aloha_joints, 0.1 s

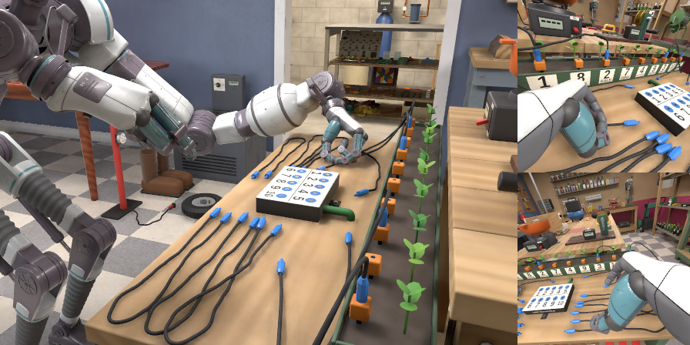R joints 90 81 -49 124 72 -47 75, 703 -294 194, 17 62 -77, 97 -25 1, 50, tips 22 10 154, 21 106 154, 9 55 93. L joints 71 23 -4 83 63 -81 8, 865 227 1, -14 -62 -77, -97 23 -1, 0, tips 24 -47 134, 28 -63 136, 9 -56 78. Torso joints 284. Base. Camera 1084 -856 409, -35 86 -37, 93 37 0
[1.234, 0.405, -0.067, 1.445, 1.106, -1.416, 0.135, 0.00, 0.024, -0.047, 0.134, 0.028, -0.063, 0.136, 0.009, -0.056, 0.078, 1.579, 1.407, -0.855, 2.165, 1.249, -0.827, 1.315, 0.42, 0.022, 0.010, 0.154, 0.021, 0.106, 0.154, 0.009, 0.055, 0.093, 0.284, 0.000, 0.000, 0.000]

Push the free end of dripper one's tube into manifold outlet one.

[1.233, 0.405, -0.067, 1.443, 1.107, -1.415, 0.131, 0.00, 0.025, -0.058, 0.128, 0.031, -0.053, 0.128, 0.009, -0.056, 0.078, 1.580, 1.406, -0.855, 2.164, 1.248, -0.828, 1.314, 0.42, 0.022, 0.010, 0.154, 0.021, 0.106, 0.154, 0.009, 0.055, 0.093, 0.284, 0.000, 0.000, 0.000]
